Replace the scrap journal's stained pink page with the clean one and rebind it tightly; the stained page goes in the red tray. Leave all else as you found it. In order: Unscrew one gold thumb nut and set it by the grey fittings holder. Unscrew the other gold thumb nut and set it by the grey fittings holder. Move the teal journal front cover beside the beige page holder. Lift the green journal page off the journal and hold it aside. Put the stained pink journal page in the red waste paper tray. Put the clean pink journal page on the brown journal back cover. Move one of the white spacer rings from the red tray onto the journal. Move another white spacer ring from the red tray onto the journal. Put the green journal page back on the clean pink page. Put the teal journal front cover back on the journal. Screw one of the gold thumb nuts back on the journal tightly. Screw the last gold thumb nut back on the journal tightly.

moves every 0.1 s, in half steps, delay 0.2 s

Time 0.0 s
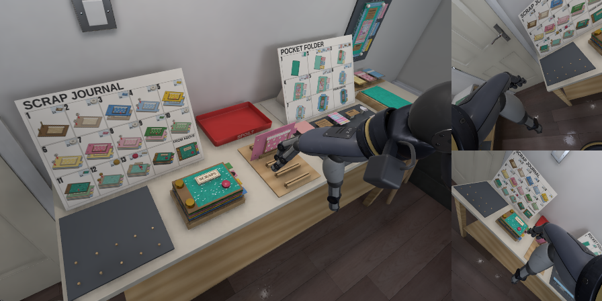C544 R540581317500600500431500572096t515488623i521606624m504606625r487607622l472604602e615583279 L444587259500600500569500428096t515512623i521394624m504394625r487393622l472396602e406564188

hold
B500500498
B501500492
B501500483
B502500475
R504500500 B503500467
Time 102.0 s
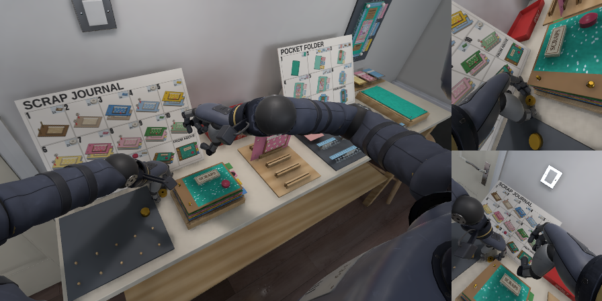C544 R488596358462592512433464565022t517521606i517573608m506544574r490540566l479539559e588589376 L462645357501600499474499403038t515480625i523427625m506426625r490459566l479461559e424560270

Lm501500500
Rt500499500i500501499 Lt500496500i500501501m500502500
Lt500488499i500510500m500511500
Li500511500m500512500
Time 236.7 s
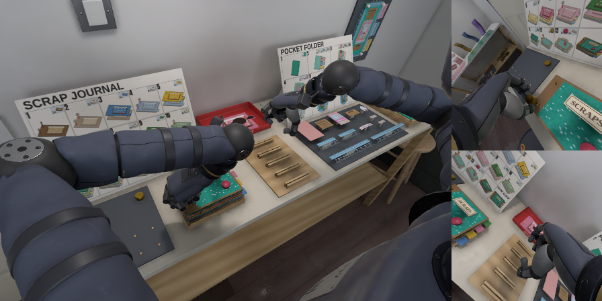C544 R544606386501600500429501570024t517520606i517574608m507544574r490540566l478539560e640575367 L483625336500600500598500519019t515470625i524435626m507437625r490458557l478459551e444560299

L502500502e504494502
L505502505500500496500e506486503
L509504507501500494500e506484503
L509506509501500494500e504488502
L505506507500500496500e504490502
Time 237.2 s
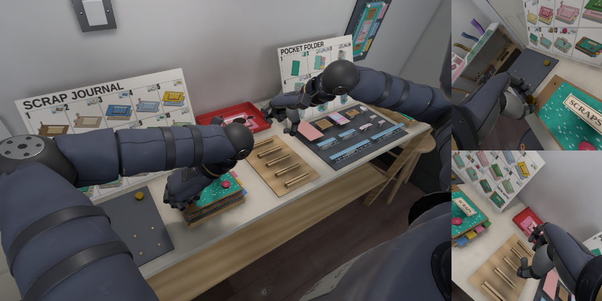C544 R544606386500600500429501570024t517520606i517574608m507544574r490540566l478539560e640575367 L484625336502600500598498519019t515470625i524435626m507437625r490458558l478459552e444558300

L503506504e506484503
L502508500500500498500e508484503
L502510498e506488503
L500506500e506490503
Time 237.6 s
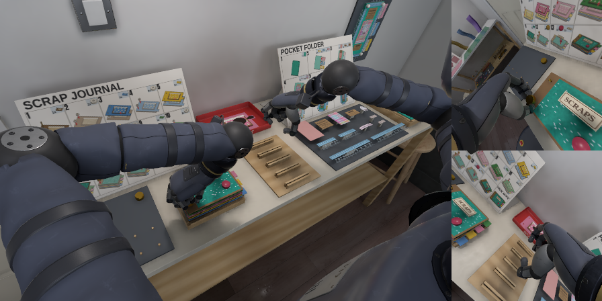C544 R544606386501600500429501570024t517520606i517574608m507544574r490540566l478539560e640575367 L485627338505600500598495519019t515470625i524435626m507437625r490458558l478459552e446555300

L498504500e508488503
hold
hold
L500500500500546500500e497462488
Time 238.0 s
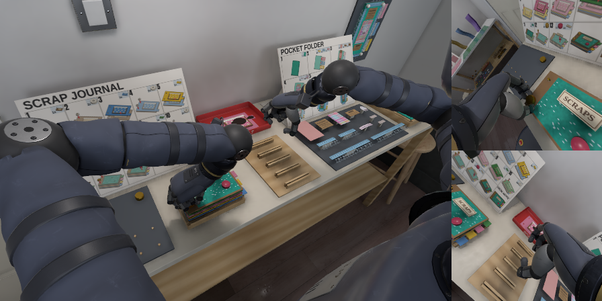C544 R544606386501600500429501570024t517520606i517574608m507544574r490540566l478539560e640575367 L485628338505600500598495519019t515470625i524435626m507437625r490458558l478459552e447553301

L498500500500592500500t501493498i500505499
L498498498500612500500
L498498498500612500500t501491498m499503499r500500499
L496500500500614498500i499507498m499504498l500500499
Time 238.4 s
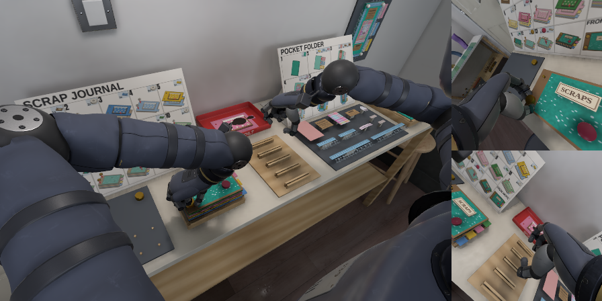C544 R544606386500600500429501570024t517520606i517574608m507544574r490540566l478539560e640575367 L485628338505600498597495476018t516469624i524435626m506437625r490458558l478459552e443547295

L498500502502614498500t500490497r500499499e442492412
L498500500504612500500r500499499
L500498500504612500500t500489497i499508498e456498412
L500500500502604498500m500504499
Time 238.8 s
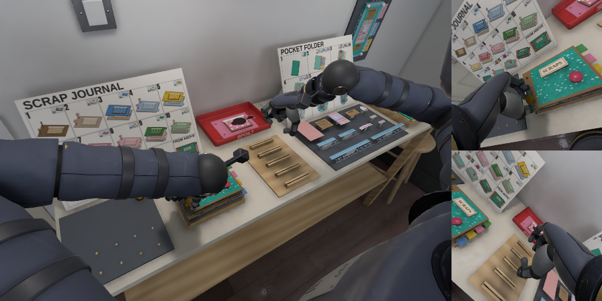C544 R544606386500600500429501570024t517520606i517574608m507544574r490540566l478539560e640575367 L485629338502600495547495412017t516469624i524436626m506438624r490457557l478459551e431545278

L500500500502592498500e484480448
L502500500502580498500
L502500500502562496500
L502500500502548496500
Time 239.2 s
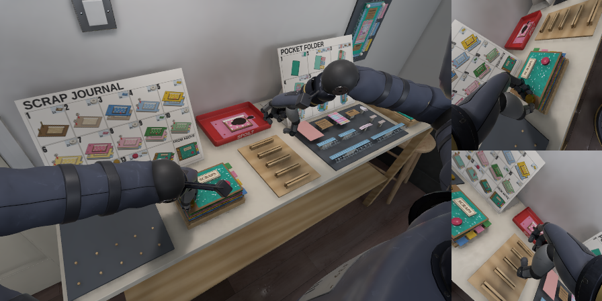C544 R544606386501600500429501570024t517520606i517574608m507544574r490540566l478539560e640575367 L485629338498600497476496403017t516468624i525435626m506438625r490457556l478459551e427541267

L500500500502542498500e510482503
L502500500500542498500e492518497
L502500500500546498500e473562487
L500500498502556498500t501491498i498507498m501503499
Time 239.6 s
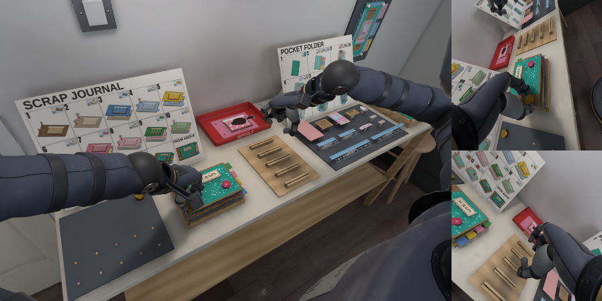C544 R544606386501600500429501570024t517520606i517574608m507544574r490540566l478539560e640575367 L485629338499600499443498418017t515469624i525436626m505438625r490457556l478459551e428539266

L500500496502564498500t500493498i499505498m501502499
L502500496500568498500t500493498i499506498
L500500496500584498500t501492498i499507498m500504498
L500500498500602500500t502490498i498508498m500505498e517548560
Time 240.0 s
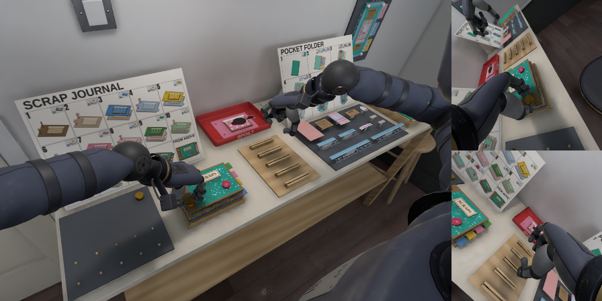C544 R544606386500600500429501571024t517520606i517574608m507544574r490540566l478539560e640575367 L485629338499600500415499448017t515469624i524436626m506437625r490457556l478459551e423555266

L500500498500612500500t502491498e531530578
L500500498500614500500t502492498i499507498m500504499
L500500498500614500500t501494498i499506498e550512587
L498498496498614500500m500503499
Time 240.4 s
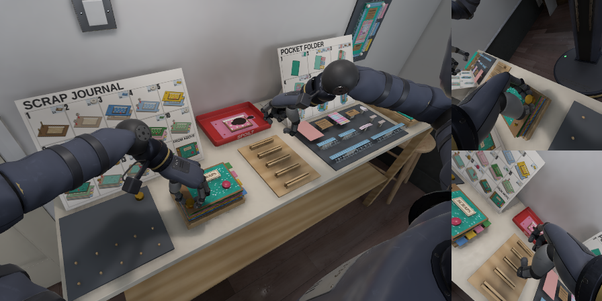C544 R544606386501600500429501571024t517520606i517574608m507544574r490540566l478539560e640575367 L485629338500600500402500519017t515469624i524436626m506437624r490457556l478459551e429563281

R500498498 L497498496498614502500e561496580
L496500498500614502500t502492498
L496498498500614500500t503490498m500504498e554486555
L498498498500614500500t503489497i499506498
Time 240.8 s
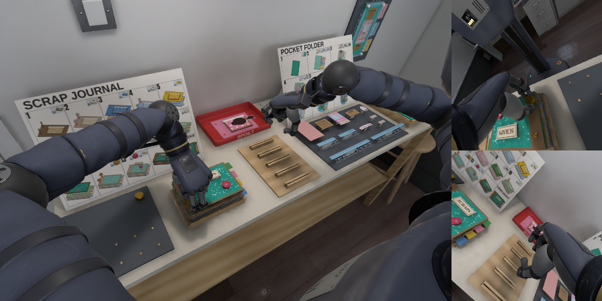C544 R544606386500600500429501571024t517520606i517574608m507544574r490540566l478539560e640575367 L485629338500600500449500586018t514470624i523436625m506437625r490457556l478459551e441563297

L498498498500612502500t503488497m500504498e544460534
L496498498500610502500e537452525
L496498500500576502500t502488497
L496498500m500504499
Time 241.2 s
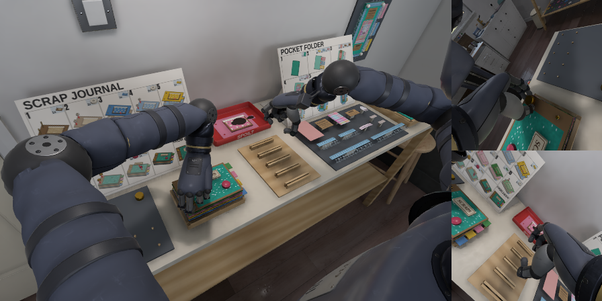C544 R544606386500600500429501570024t517520606i517574608m507544574r490540566l478539560e640575367 L485629338501600500530500595018t515470624i523437625m506438624r490457556l478459551e450557304

L496498500500504500500
hold
hold
hold
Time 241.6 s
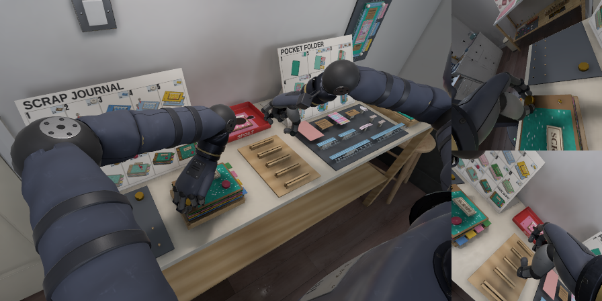C544 R544606386500600500429501570024t517520606i517574608m507544574r490540566l478539560e640575367 L485629338500600499552500586018t515470624i523437625m506438624r490457556l478459551e451556305

hold
L498500500500500500500
hold
hold
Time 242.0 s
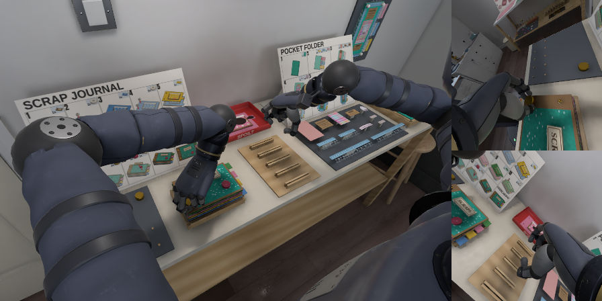C544 R544606386500600500429501570024t517520606i517574608m507544574r490540566l478539560e640575367 L485629338500600499552500585018t515470624i523437625m506438624r490457556l478459551e451556305

hold
L498498500500496500500t501488497i500505499
L496498500502484500500t501494499i500502500m500502500
L496498500502466500500t500501500i499500500m500499500
L496498498500434500500t500502500i499498500m500499500e483510488
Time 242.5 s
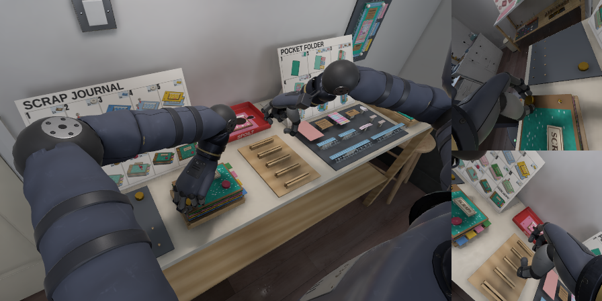C544 R544606386500600500429501570024t517520606i517574608m507544574r490540566l478539560e640575367 L485629338500600499549501587018t514470625i524437625m506438625r490457556l478459551e451556305

L496500498500404500500t501502500i500497500m500497500
L498500500502388498500t502503500i500496500m500496500e461518471
L500500500502384498500t502504500i501496500m500494500r500502502l500500501e453508458
L500500498500384498500i500497500r500501503l501503503
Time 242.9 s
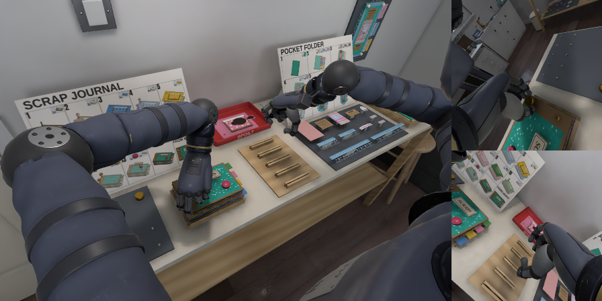C544 R544606386500600500429501570024t517520606i517574608m507544574r490540566l478539560e640575367 L485629338499600500491500600025t514474625i523434625m506435625r490457556l478459551e446559301

L500500500500386498500t500501499i501498500r500502507l501502505e443508439
L502500500500386498500i500498500l501501503
L502498500500386498500m500499500r500501503l500500502e442492416
L502498500500384498500r500500502l500500502
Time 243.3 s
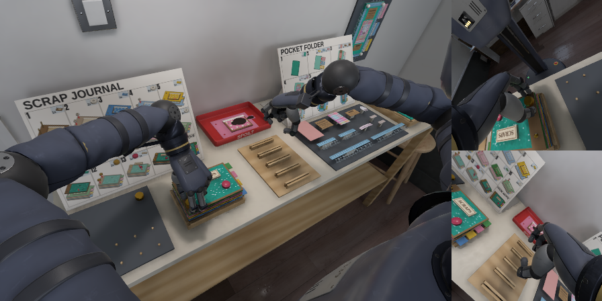C544 R544606386500600500429501570024t517520606i517574608m507544574r490540566l478539560e640575367 L485629338499600500421499561031t515477624i524431625m506431625r490459562l479461556e435560289

L500496500500384498500r500500502e454480412
L500498500500386498500
L502498500502388498500r500500502l501500502e480450431
L504498500502406498500
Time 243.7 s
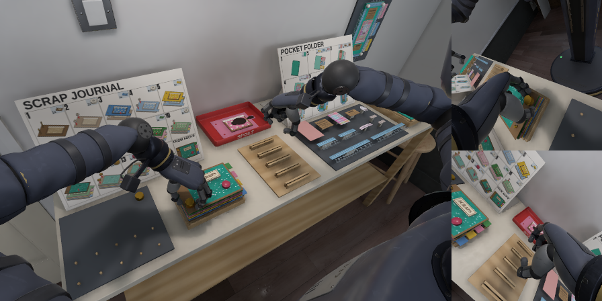C544 R544606386500600500429501570024t517520606i517574608m507544574r490540566l478539560e640575367 L485629338499600499401498484032t515476624i523430625m506430625r490459565l478461557e425556272

L502496502502426498500e511430479
L502498502502436498500l500500501
L502498502502444498500
L502498500500458498500e557406529
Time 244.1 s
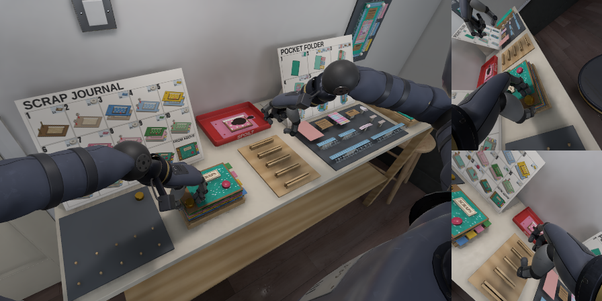C544 R544606386501600500429501570024t517520606i517574608m507544574r490540566l478539560e640575367 L485629338499600500427499431032t515476624i523430625m506430625r490459566l479461559e428541267

L500498498498470500500e538444519
L500500496498476500500e508488501
L500500498500476500500
L498500500500476500500
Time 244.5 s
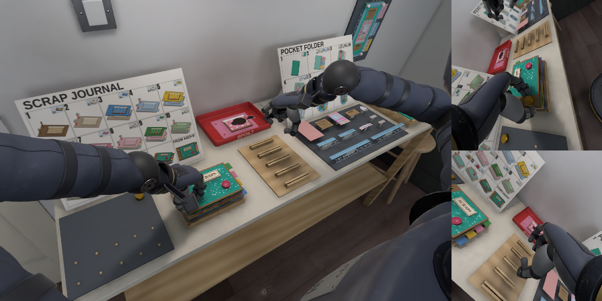C544 R544606386500600500429501570024t517520606i517574608m507544574r490540566l478539560e640575367 L485629338500600499446499416032t515476624i523430625m506430625r490459566l479461559e435528270

L498500502502474500500e464552480
L500500502500474500500e468554482
L500498502500474500500
L500500500500466500500e481550494
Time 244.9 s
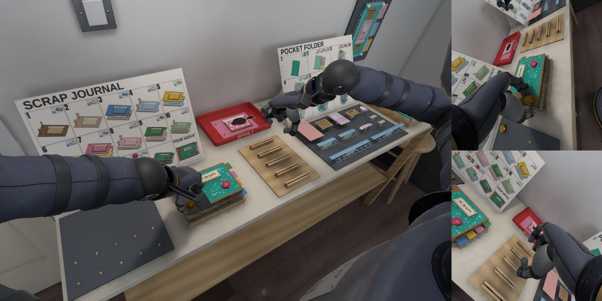C544 R544606386500600500429501570024t517520606i517574608m507544574r490540566l478539560e640575367 L485629338500600499463500407032t515476624i523430625m506430625r490459566l479461559e428538266

L500500500500438500500
L500500500500412500500
L500498502502398502500
L502500502500392502500e543512596
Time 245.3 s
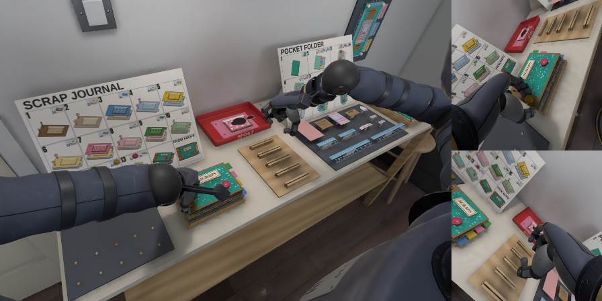C544 R544606386501600500429501570024t517520606i517574608m507544574r490540566l478539560e640575367 L485629338501600499505499400032t515476624i523430625m506430625r490459566l479461559e426548269

L502500500500390500500
L502500500500390502500e563502598
L500502500498390502500e572498591
L502500500498390502500
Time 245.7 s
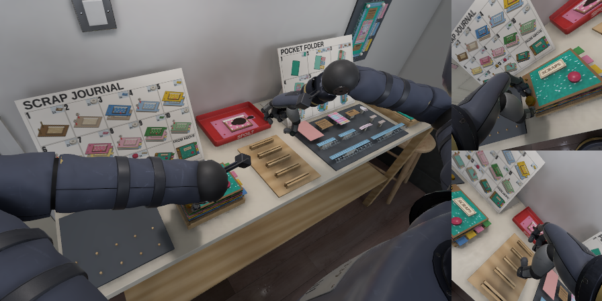C544 R544606386501600500429501571024t517520606i517574608m507544574r490540566l478539560e640575367 L485628338501600501576499435032t515476624i523430625m506430625r490459566l479461559e436551288

L502500498498388502500e559500562
L502502498496396502500e560474550
L500500500498434502500e543472529
hold
